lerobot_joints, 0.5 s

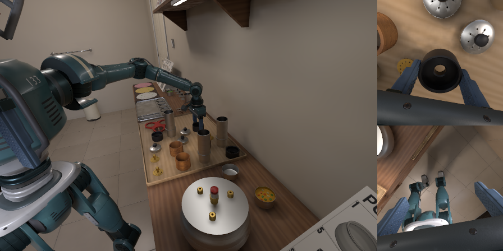R joints 129 47 -96 109 -57 103 -116, 369 -188 1244, 0 0 -100, 0 -100 0, 110. L joints 63 84 -87 76 93 -67 -148, 362 601 886, -1 0 -100, -66 75 1, 63. Torso joints 460. Base. Camera 613 -223 1364, -31 82 -48, 95 31 -8
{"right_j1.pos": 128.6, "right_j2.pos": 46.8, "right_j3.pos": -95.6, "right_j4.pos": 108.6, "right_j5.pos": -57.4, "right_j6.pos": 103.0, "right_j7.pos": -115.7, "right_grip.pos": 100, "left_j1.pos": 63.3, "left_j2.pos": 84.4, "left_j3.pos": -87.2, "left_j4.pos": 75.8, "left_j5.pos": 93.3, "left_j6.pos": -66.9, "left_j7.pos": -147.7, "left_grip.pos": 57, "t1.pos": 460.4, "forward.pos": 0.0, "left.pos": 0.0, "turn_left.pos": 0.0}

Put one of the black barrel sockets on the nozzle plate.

{"right_j1.pos": 128.6, "right_j2.pos": 46.8, "right_j3.pos": -95.6, "right_j4.pos": 108.6, "right_j5.pos": -57.4, "right_j6.pos": 102.9, "right_j7.pos": -115.7, "right_grip.pos": 100, "left_j1.pos": 65.5, "left_j2.pos": 89.2, "left_j3.pos": -82.3, "left_j4.pos": 102.9, "left_j5.pos": 85.7, "left_j6.pos": -74.0, "left_j7.pos": -126.3, "left_grip.pos": 48, "t1.pos": 460.4, "forward.pos": 0.0, "left.pos": 0.0, "turn_left.pos": 0.0}
